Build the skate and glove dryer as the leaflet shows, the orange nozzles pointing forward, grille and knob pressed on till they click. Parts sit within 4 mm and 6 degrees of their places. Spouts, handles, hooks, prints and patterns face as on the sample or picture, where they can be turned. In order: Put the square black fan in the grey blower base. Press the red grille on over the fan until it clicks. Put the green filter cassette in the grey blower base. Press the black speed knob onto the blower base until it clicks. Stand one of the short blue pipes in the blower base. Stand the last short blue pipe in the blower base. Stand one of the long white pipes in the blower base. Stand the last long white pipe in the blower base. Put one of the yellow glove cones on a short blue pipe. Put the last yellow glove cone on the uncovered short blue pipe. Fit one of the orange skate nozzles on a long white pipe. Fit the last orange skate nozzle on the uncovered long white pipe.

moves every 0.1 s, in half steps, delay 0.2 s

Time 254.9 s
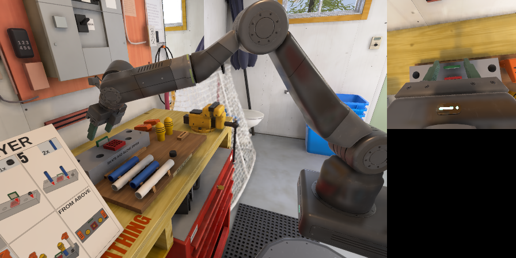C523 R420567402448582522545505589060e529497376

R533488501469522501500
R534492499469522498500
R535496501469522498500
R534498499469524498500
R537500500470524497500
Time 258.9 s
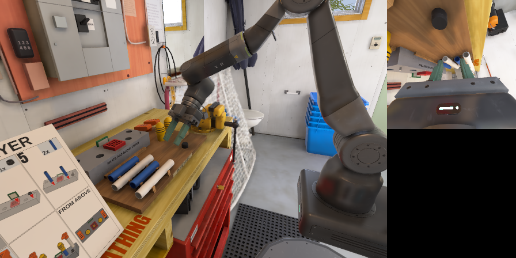C523 R479577399452570447574500433041e557478397

R506502513500506497500
R515500526502514496500
R524496540502524496500
R531494547503534495500
R535488552505538496500
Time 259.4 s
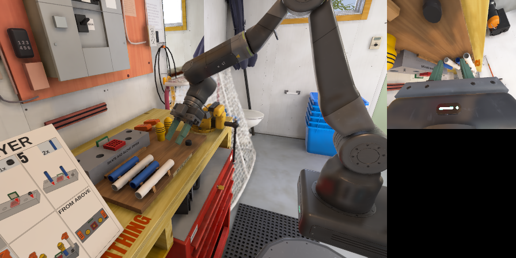C523 R481577401451571450571499430041e559477397

R532482549506536498500
R526488541506528498500
R518500529503522497500
R507514517500514497500
R502518509499506496500
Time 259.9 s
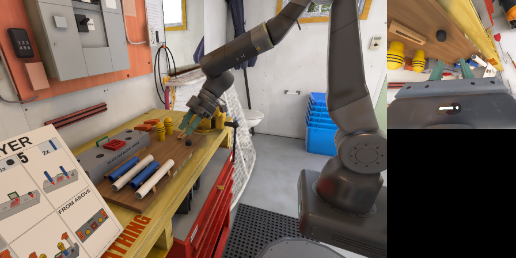C523 R490574413440574469546501411041e571471394

R498516504500502497500
R497508503
R496504501
hold
hold
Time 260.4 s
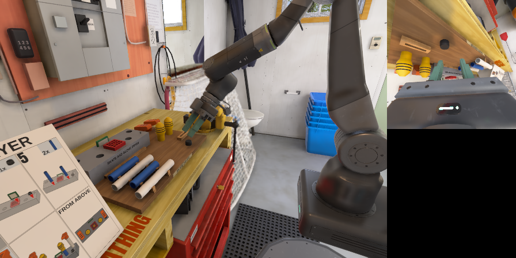C523 R492577416440575474540500408041e571471394

hold
R498506507498506501500
R496514511498512504500
R495524515498522507500
R495532518498528507500
R496534517498522507500
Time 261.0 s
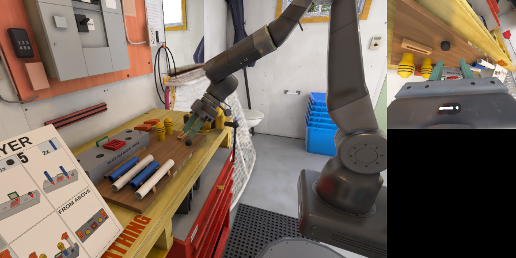C523 R492579417437574477534500406041e570472395

R498534513498514504500
R497528508
R495520504
R497512503
hold
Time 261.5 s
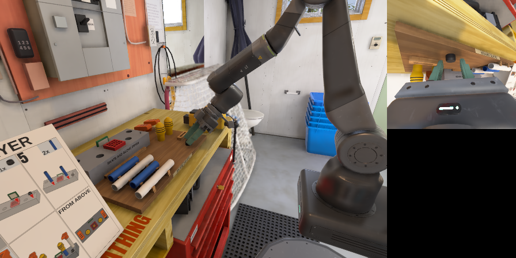C523 R491587420431571486520500402041e567474398

hold
R496500501500500500460
hold
hold
hold
hold
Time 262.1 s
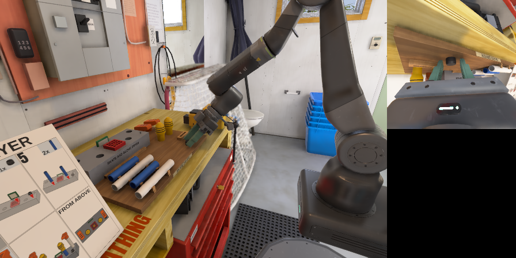C523 R491588420431571486520500402025e566474398

hold
R497498503
R497484503
R494468502501500502500
R480450502504498507500
R463440503506496513500
R439440503505488512500
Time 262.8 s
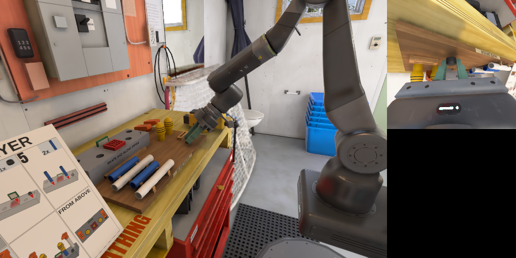C523 R491583420430570486520501402024e570472396

R418446503501480507500
R403458502497474503500
R399466501496470498500
R398474499498470494500
R401482502499470493500
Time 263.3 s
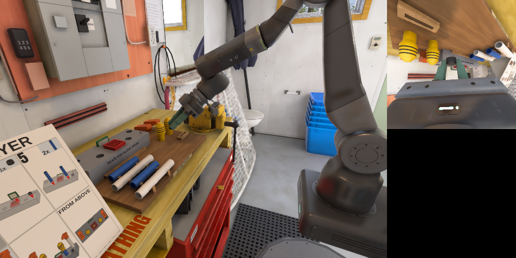C523 R474570420428566478533505406024e565474396

R413492502500476494500
R428500502500482494500
R449508502500488494500
R467516502500492497500
R483518502
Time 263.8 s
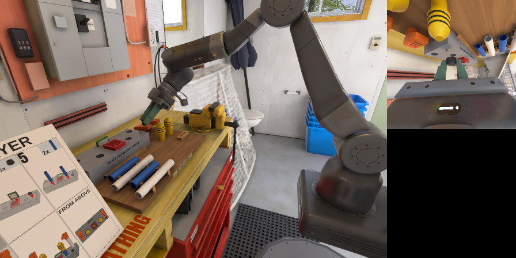C523 R450567420441570460557501417024e545488403

R491514502500500500500
R494512502
R494508502
R494506502
hold
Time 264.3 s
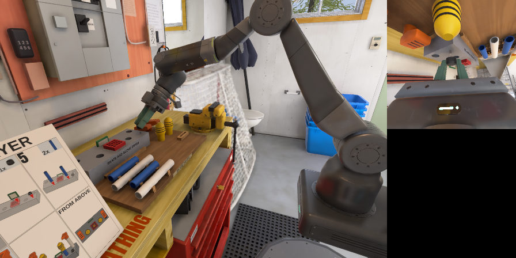C523 R447570419442571459558500419024e542490404

hold
hold
R494506502
R493512501
R494514500
R496510501
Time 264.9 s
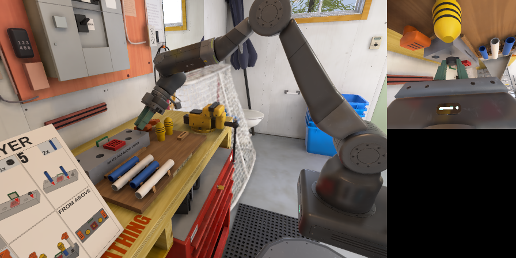C523 R447571419442571459558500419024e542490404

R494510502
R494510502
R496514501
R496516501
hold
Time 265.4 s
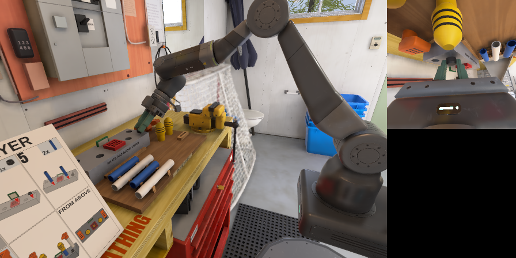C523 R447574419442571459558500419024e541491404

R494508502
R494508502500500497500
hold
hold
R494514502
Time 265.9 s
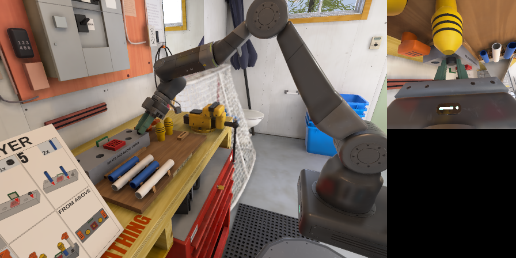C523 R447575419442571459558500419024e541492404

R493520501
R493526501
R493532501
R492538499
R492542499
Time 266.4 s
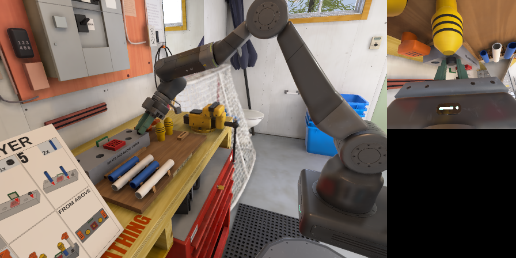C523 R447575419442570459558501419024e540492405

R492544499
hold
hold
hold
R493524501
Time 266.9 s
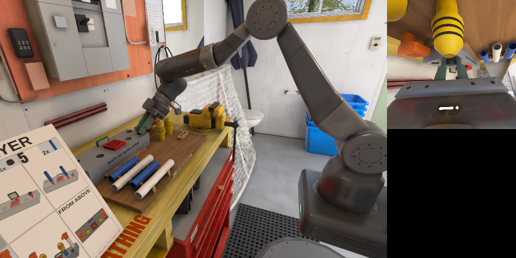C523 R447576419441569458558501419024e540492405

R494510500503500495514
R496506501
hold
hold
R496506498
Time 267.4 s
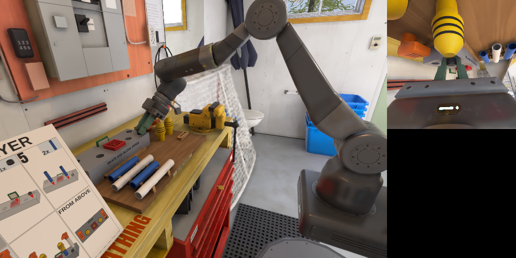C523 R447576420442570459558501419036e540492405

hold
R494502500
R494490500
R496472498501500502489
R499458487503496503500
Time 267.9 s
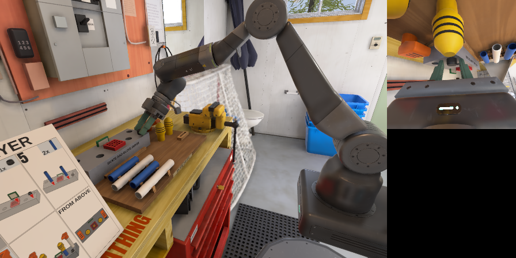C523 R447575419443571459558500419038e541492404

R503456470504490505500
R511466443504484505500
R519478419504478502500
R523494405503472497500
R525506398502470496500
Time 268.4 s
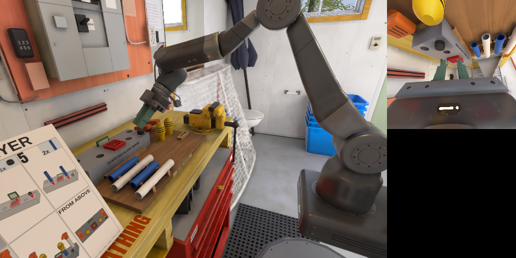C523 R450566409444570456565505424027e545486400

R526514397502470496500
R528518398502470496500
R526522402502470496500
R523526411500472494500
R517528429500478494500
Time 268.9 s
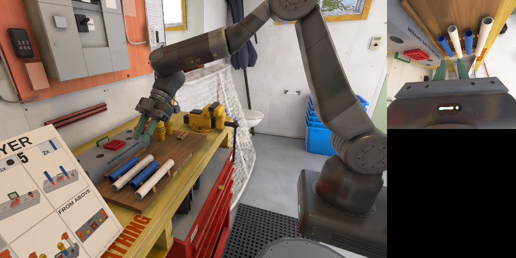C523 R459569379462573444585504447027e547482388

R513530451499484496500
R506524473499490496500
R499520490499496496500
R495514497
R494508500
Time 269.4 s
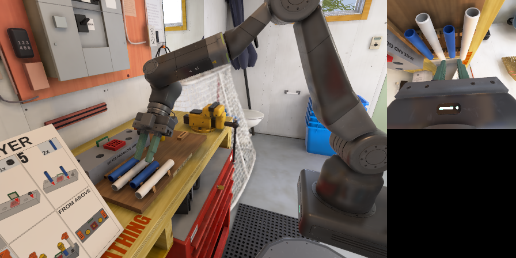C523 R463576367472575439591500459027e544484384

R496504501
hold
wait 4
R494500500
hold
hold
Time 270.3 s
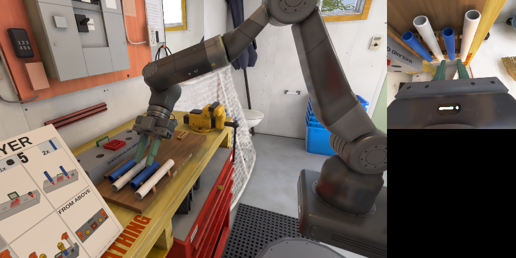C523 R463577367473575439591500459027e544484384

hold
R495516504
R495534504
R495544504
R497544503
R497536503
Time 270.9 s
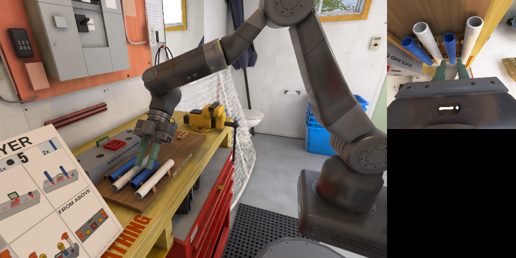C523 R463582367473575439591500459027e541486385

R497524503
R496512501
hold
hold
R496502501500500500473
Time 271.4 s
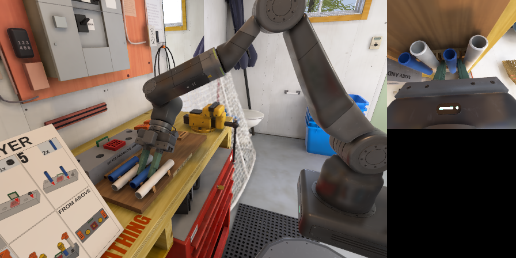C523 R463588367473575439591500459027e539488385

hold
hold
R496500501
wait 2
R496492501
R496478501
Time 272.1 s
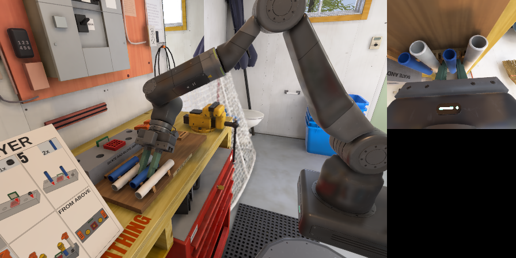C523 R463588367472575439591500459021e539488385

R494462502503498503500
R490454504509492508500
R486454505518486511500
R483464507525482510500
R480472510528480510500
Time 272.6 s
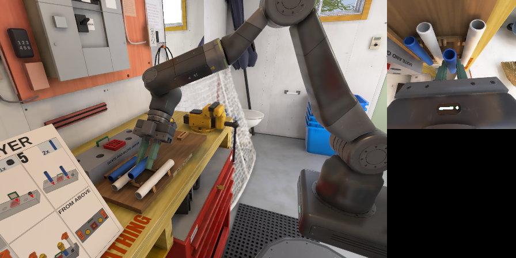C523 R462578368472577443593508464021e543484383

R477476510529478512500
R475476511529480512500
R472476511531480510500
R470478511531480510500
R468480512531480510500
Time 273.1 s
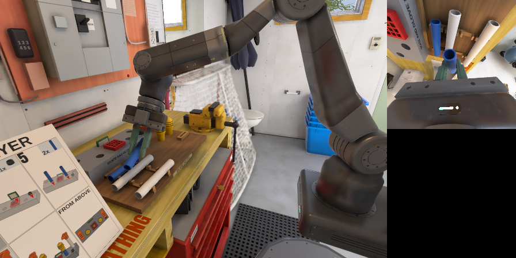C523 R457571370473587459596523485021e545483379

R467478513532480509500
R465480515532480509500
R464480513532482509500
R464480516532482506500
R462480515532482506500
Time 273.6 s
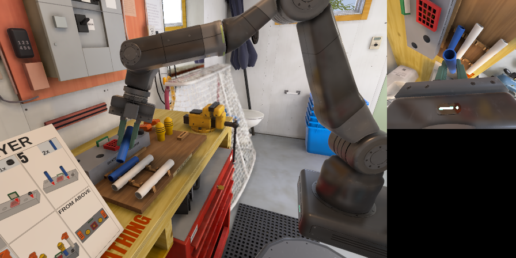C523 R450566373471593480594532511021e544484375

R461482516534482508500
R459482514535482506500
R459482514534484505500
R458482516534484505500
R458482516534484505500
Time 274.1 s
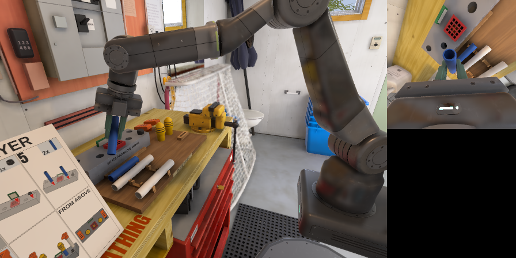C523 R441560377466594504588530537021e540486370

R456484517535486504500
R455488516535486501500
R455494516535486501500
R456502517535486501500
R462512515531488496500
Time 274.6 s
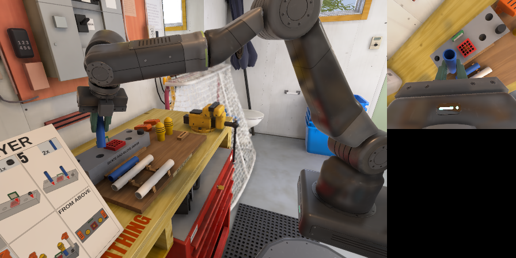C523 R430556381462588529580517557021e534492365

R471526509524490494500
R481530506516494494500
R491524502
R494516500
R496510501
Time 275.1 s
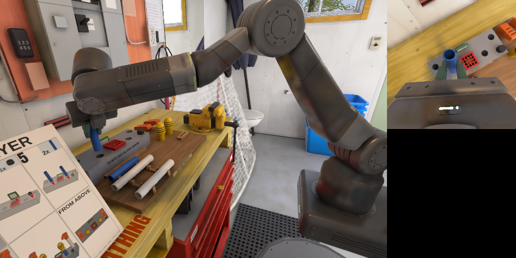C523 R424562384461581544575500566021e527500362

hold
hold
hold
R496506498
R497512497
R496514498
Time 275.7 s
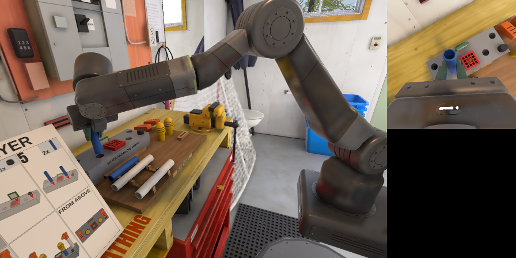C523 R424563384461581544575500566021e527500362

R494512500
R491510502503500503500
R491506502507500505500
R496508501513500512500
R500512497517500517500
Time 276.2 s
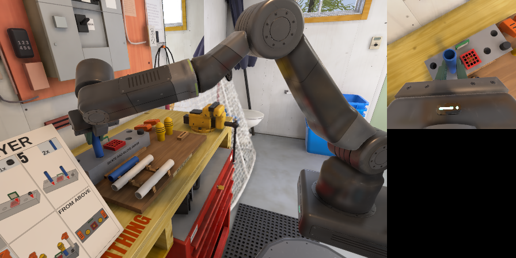C523 R425566384460580545575500566021e527500362

R500520494516500512500
R500528494511500506500
R499532496507500505500
R497530497503500503500
R496528498
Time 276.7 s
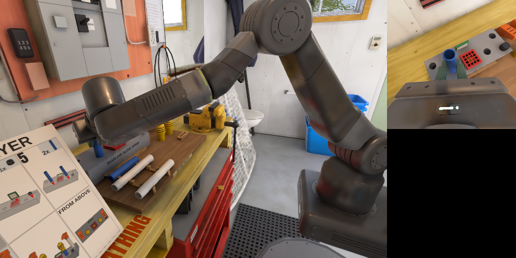C523 R426568383452569555575500566021e529499360

R496526501
R496526501499500498500
R496524501
hold
hold
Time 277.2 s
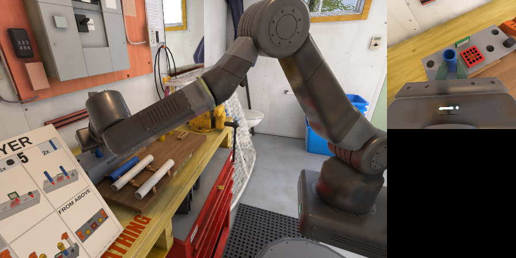C523 R426573382450566556575500566021e528500359

R494514500
R494508500499500498513
hold
hold
hold
R499496498
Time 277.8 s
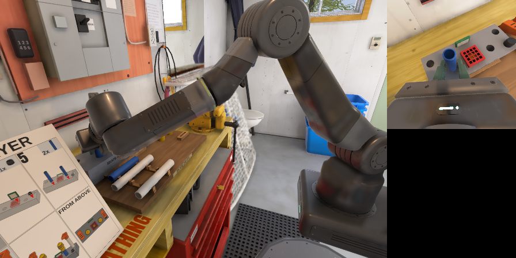C523 R426573382450567556575500566034e528500359

R506486489
R514476480497502500500
R517476477487508501500
R516480478474514501500
R512488484467518502500
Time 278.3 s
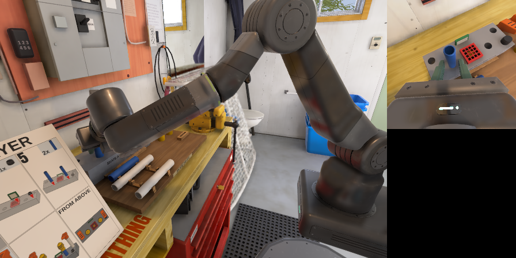C523 R428570379451568555576502565034e530498358

R511490485466520503493
R511492488466520501500
R512492489465518499500
R513492491465518499500
R516492494465518499500
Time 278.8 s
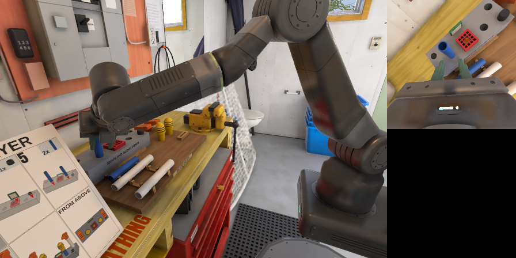C523 R434566375458582538586523546027e535492360

R516494497466518498500
R516498500466518498500
R514502501465520496500
R512500505465520496500
R512502508466518495500
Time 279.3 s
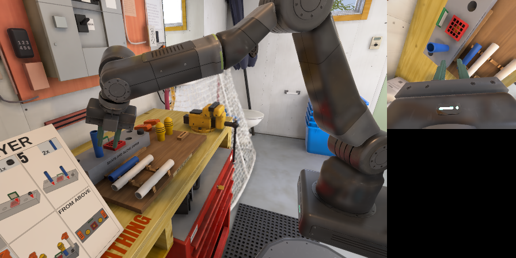C523 R439565374463591519592532524027e538489364

R511506506466518495500
R510510505465518494500
R510512505465518494500
R508514503465516494500
R505514503465516494500
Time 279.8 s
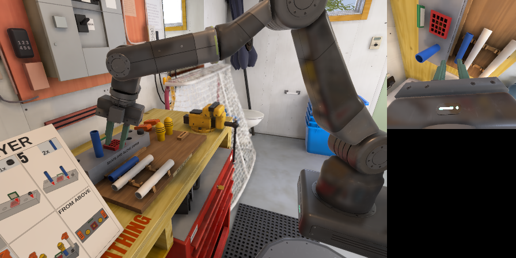C523 R443566375468595494595532497027e539487370

R501516502465516494500
R500518500466516492500
R500518497466516492500
R497516497465516494500
R497518497465514494500
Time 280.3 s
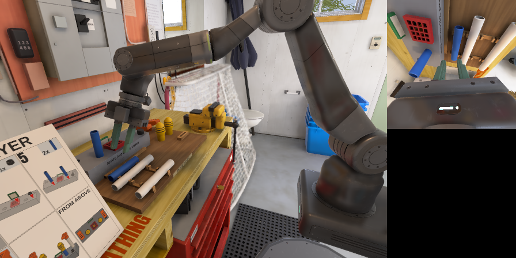C523 R445571375471590466594519471027e537489379

R496520498466512492500
R494518500476508494500
R494516500489504496500
R494512500496502498500
R494508502
